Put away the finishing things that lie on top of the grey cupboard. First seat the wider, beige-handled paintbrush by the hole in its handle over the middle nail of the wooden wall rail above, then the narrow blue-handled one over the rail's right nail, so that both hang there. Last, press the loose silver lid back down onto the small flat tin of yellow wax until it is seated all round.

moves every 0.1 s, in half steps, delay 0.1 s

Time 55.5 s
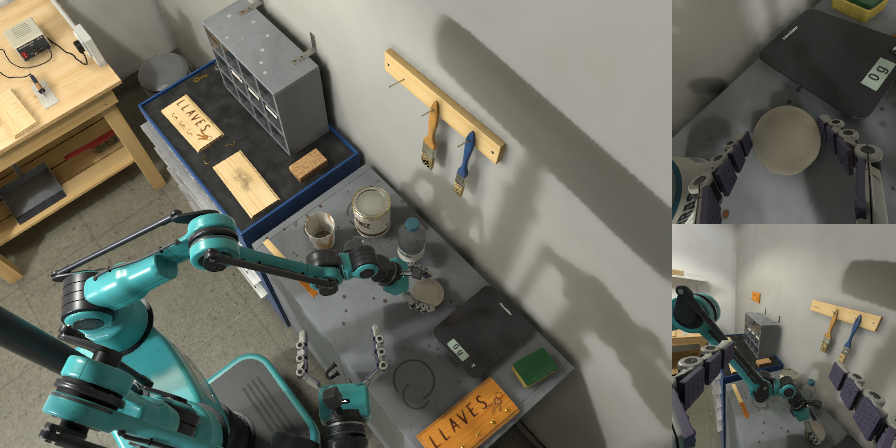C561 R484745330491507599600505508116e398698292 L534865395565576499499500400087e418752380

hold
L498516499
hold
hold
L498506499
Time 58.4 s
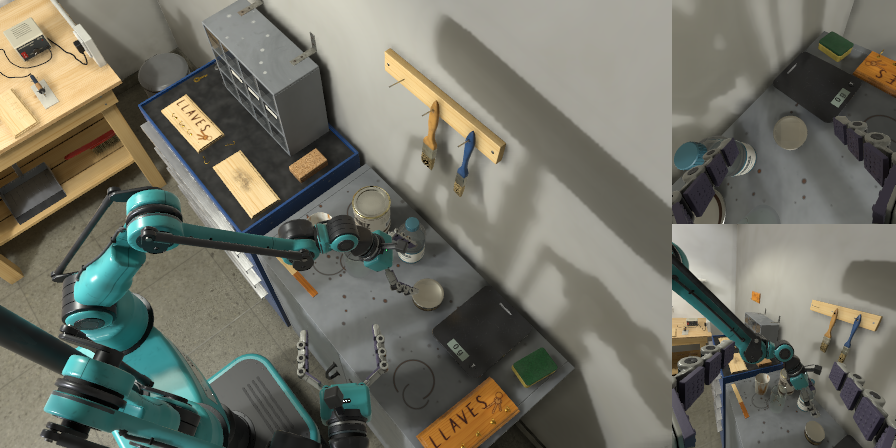C561 R485745330491507599600505508116e398698292 L524826395564577499499500400116e398722376

hold
hold
hold
hold
hold
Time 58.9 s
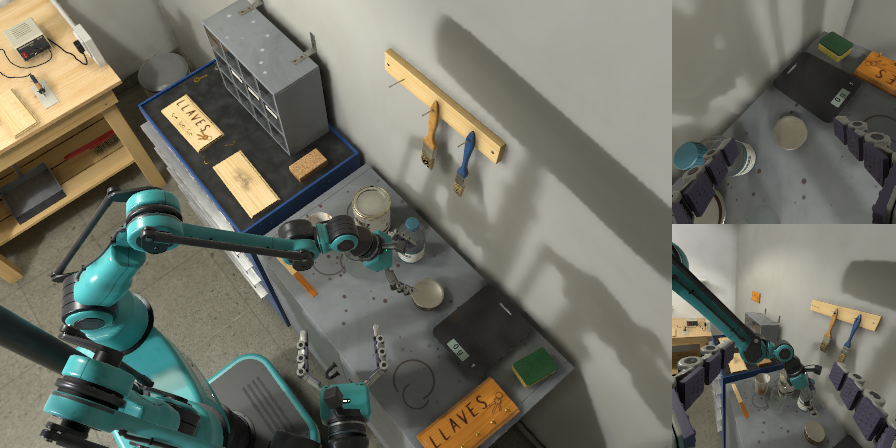C561 R485745330491507599600505508116e398698292 L524826395564577499499500400116e398722376

done
